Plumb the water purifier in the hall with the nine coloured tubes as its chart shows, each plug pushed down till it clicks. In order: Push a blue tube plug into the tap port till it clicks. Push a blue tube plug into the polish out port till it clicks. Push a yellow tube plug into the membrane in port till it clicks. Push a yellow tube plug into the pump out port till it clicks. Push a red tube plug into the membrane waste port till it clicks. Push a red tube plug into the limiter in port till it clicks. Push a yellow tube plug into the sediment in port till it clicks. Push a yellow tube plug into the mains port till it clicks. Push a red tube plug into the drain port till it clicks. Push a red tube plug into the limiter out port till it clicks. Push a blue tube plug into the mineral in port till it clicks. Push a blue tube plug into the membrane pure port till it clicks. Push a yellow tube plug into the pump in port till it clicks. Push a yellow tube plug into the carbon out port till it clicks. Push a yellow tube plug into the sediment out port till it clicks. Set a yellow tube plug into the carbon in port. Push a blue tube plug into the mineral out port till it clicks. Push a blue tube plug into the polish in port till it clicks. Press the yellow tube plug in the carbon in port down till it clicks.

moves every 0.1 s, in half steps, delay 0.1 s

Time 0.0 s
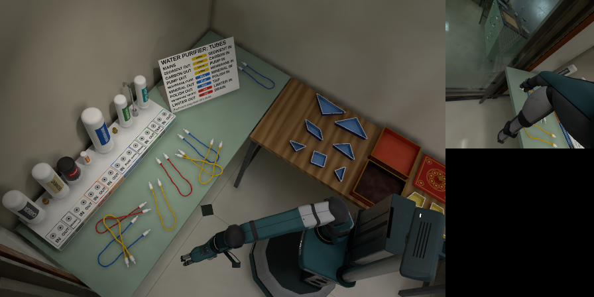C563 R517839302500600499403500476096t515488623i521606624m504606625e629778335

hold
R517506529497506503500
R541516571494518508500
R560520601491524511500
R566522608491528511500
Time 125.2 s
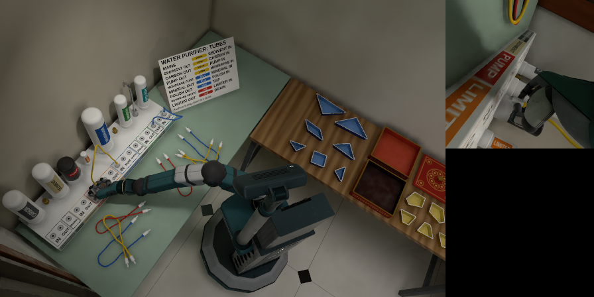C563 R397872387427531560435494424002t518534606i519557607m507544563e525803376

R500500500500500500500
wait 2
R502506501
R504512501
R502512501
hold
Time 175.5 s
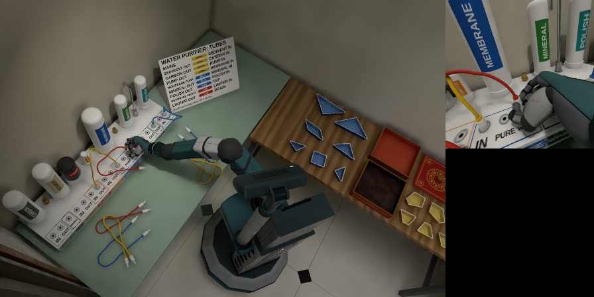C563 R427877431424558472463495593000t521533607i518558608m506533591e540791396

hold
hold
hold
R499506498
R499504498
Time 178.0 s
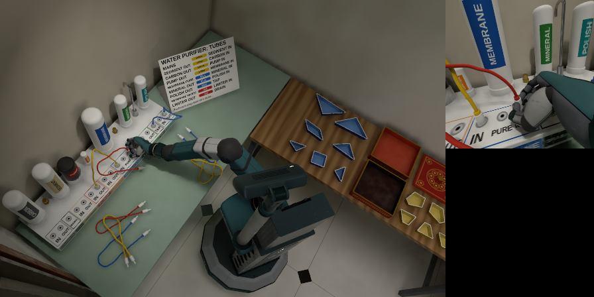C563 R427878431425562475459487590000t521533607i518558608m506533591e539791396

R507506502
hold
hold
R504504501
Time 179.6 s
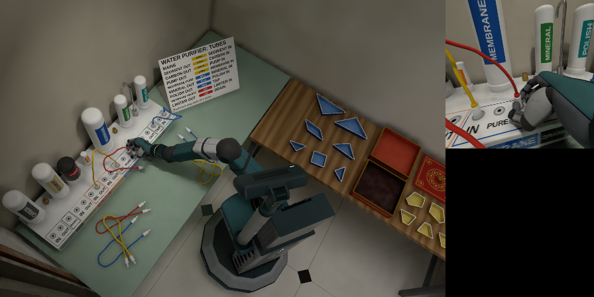C563 R428881431426562477457482589001t522535607i519559608m506541570e538793396

Rm500500497
hold
Ri503482489m500500497
hold
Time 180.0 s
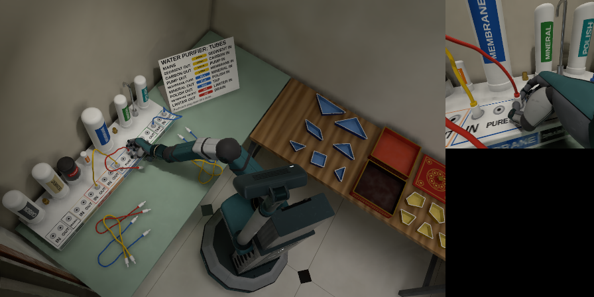C563 R428882431426563476457482589001t522535607i519559608m506542567e538793396

hold
Rm500501499
hold
hold
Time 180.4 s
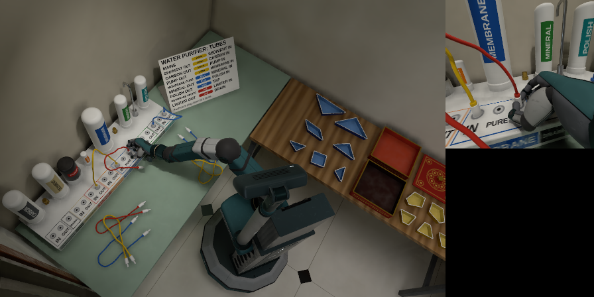C563 R428882431426563477457482589001t522535607i518559608m506542564e538793396

Rm500502499
R504508499
R504500499
R504496499
R504494499
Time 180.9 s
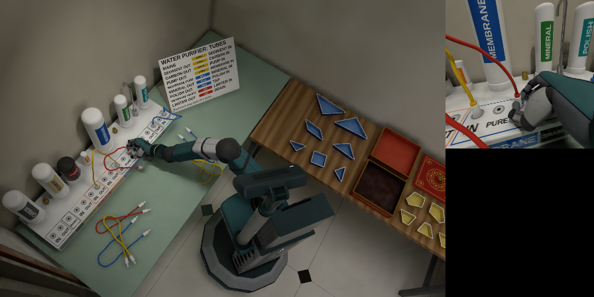C563 R428882431426563476457483589002t522535607i518559608m506544563e538793396

hold
hold
hold
hold
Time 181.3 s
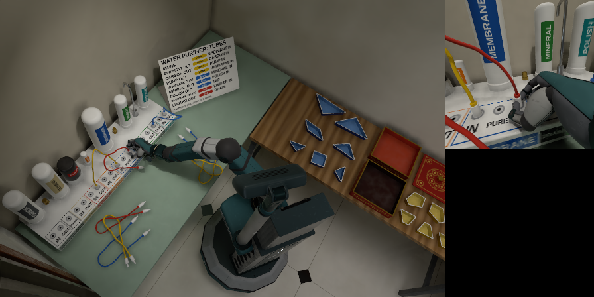C563 R428882431426563476457483589002t521535607i518559609m506544563e539793396

hold
Rt499509495i502490495
Rt501500500i500499500
Rt500498500i500502500
R502498499t500496500i499504500
Rt498490500i499509499m500500503
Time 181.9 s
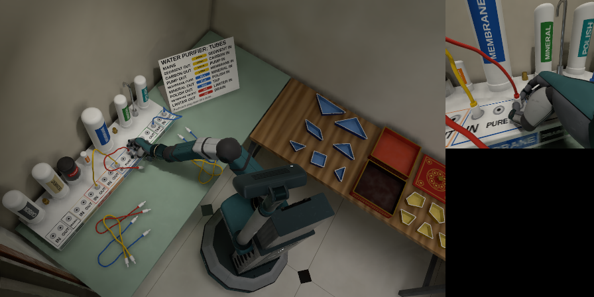C563 R429881431426563476457483589003t521534608i518560609m506544563e539792396

Rt497492499i499509498m500500506
Rt497495499i499505499m500499507
Rt498499499m500500506
R505496503t498500500i500499500m500500505
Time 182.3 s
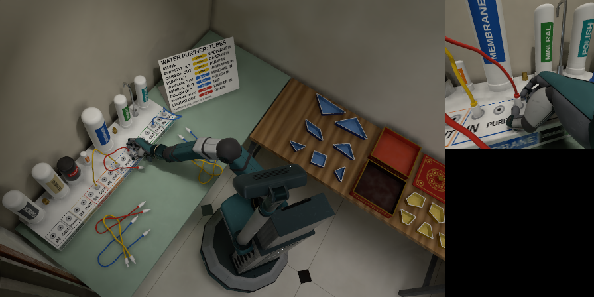C563 R429881431426563476457483589016t519526607i517569608m506544569e539792396

R514490504
R519484507500502500500m500500502
R521482507500502500500
R521480507500502500500m500500501
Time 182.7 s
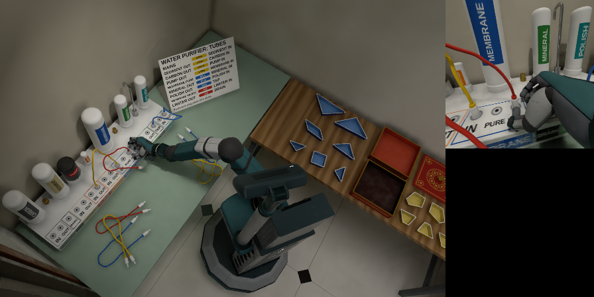C563 R431879432426563477458483589016t517526607i517568608m506544573e541791396

R524478504500502500500
R532472501500502500500
R543466496500502500500
R558466483
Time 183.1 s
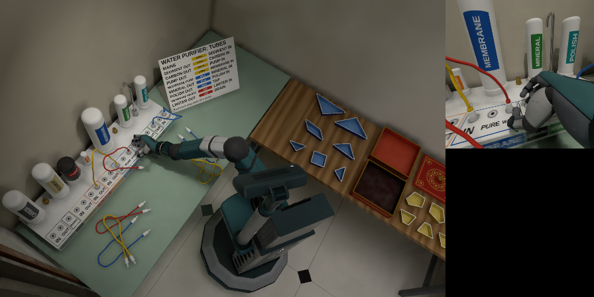C563 R436874433425563478459483590016t517526607i517568608m506544574e546786395

R572474467
R577478455500498500500
R572482446499496498500
R549482453505492495500
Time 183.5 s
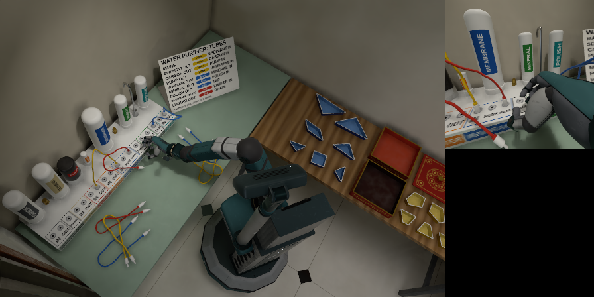C563 R451868427425563479460482590016t517526607i517568608m506544574e558778389

R516484468515486487500
R493484481524482481500
R486486487528478475500
R487486489532476474500
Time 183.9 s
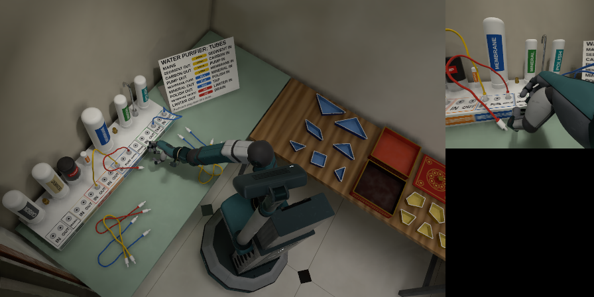C563 R456865420433571479450477584016t517526607i517568608m506544574e566774385

R489490491534474474500
R487492491532474474500
R487494489530474475500
R488496489529474477500
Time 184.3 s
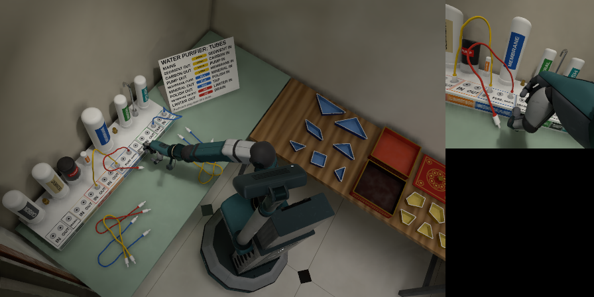C563 R454863418453588489429470564016t517526607i517568608m506544574e567774384

R488496489529472479500
R488498487529472479500
R488500487527472480500
R488498487527472480500
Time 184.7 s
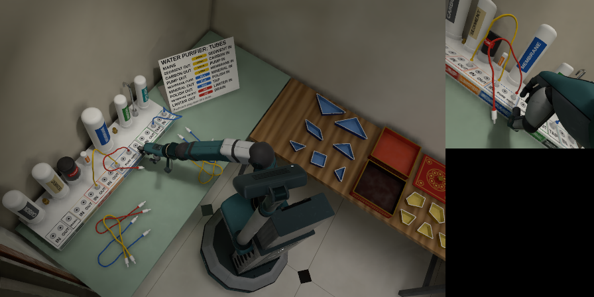C563 R453863417468595499415471544016t517526607i517568608m506544574e566774383

R490498488527470480500
R490498486526470480500
R490500486526470480500
R492500486526468482500
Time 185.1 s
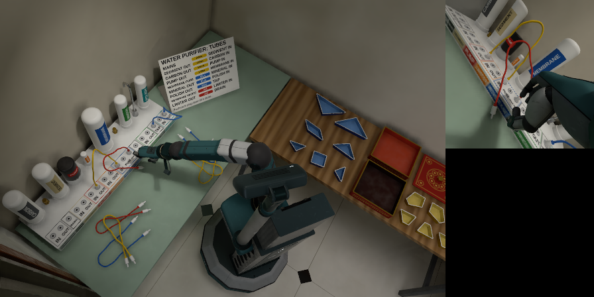C563 R451863415481597513404479519016t517526607i517568608m506544574e563775383

R492500486526468482500
R492500486524468483500
R494502485524468483500
R494500487524466483500
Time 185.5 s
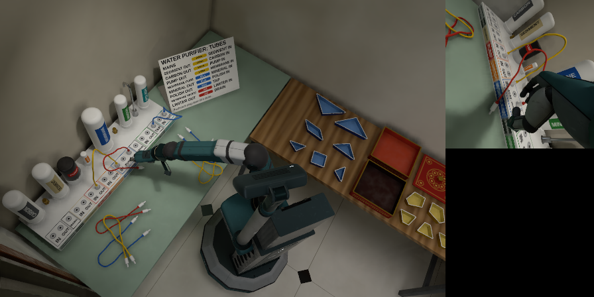C563 R449863412489595528401491493016t517526607i517568608m506544574e560776383

R494500487524466483500
R492504486522466483500
R492508488522466483500
R493514490522464483500
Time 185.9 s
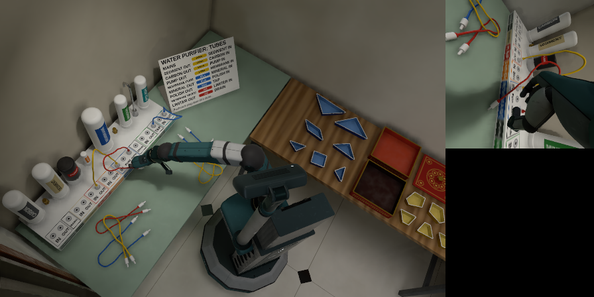C563 R448863410492590543406507468016t517526607i517568608m506544574e557777382

R493526490522464483500
R490538488521464486500
R489548491521464486500
R490554493521464486500
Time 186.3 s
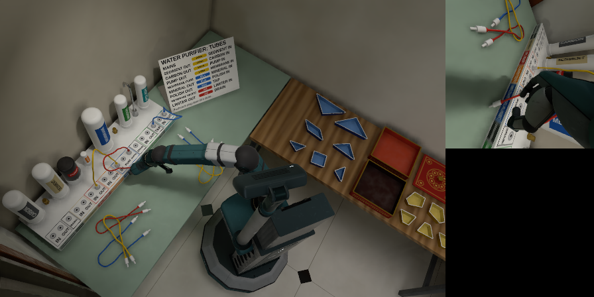C563 R446868409490583554419525447016t517526607i517568608m506544574e552780382

R488560493519464486500
R490548493516472489500
R496524495507486494500
hold
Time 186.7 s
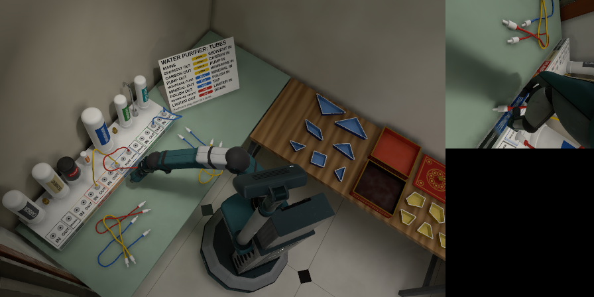C563 R443880407483576562439541432016t517526607i517568608m506544574e544785383

R502498499500500500500
hold
hold
R500500500
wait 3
R501508504t500499500i500501500
R500516508
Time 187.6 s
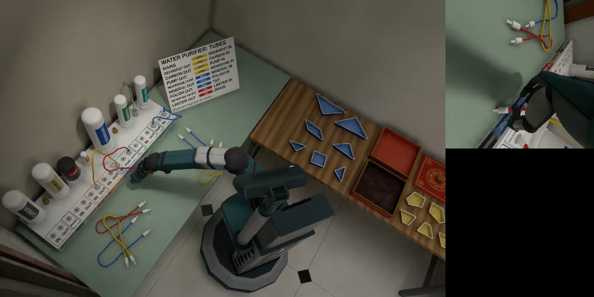C563 R443880407483576562439541432016t517526607i517568608m506544574e544785382

R501520510
R500518508500502500500
R500516508
R499516511
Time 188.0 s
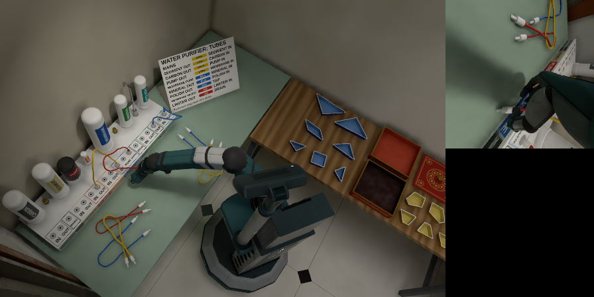C563 R443884409483576562439541433017t517525607i517569608m506544574e542786384

R499516511501502502500
R497514511
R497512511
R497510511500502500500
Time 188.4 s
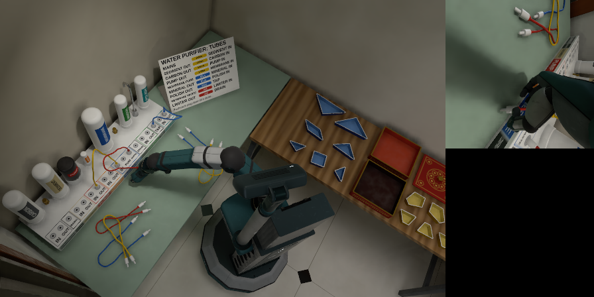C563 R443887411483576563438541434017t517525607i517569608m506544574e541787384

R497510511
R498510513500502500500
R496508514
R495508512500502500500
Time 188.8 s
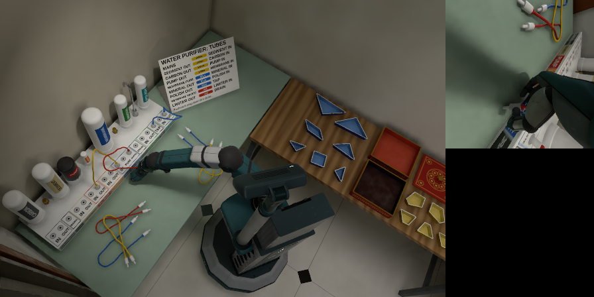C563 R442890414484576563437541434017t517525607i517569608m506544574e539789386

R496506514500502500500
R494506514500502500500
hold
hold
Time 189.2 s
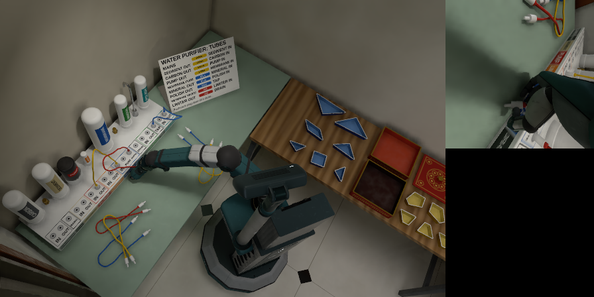C563 R441891417485576563436541435017t517525607i517569608m506544574e538791387

hold
R501500502t500502500i500498500
Rt501505500i501495500
hold
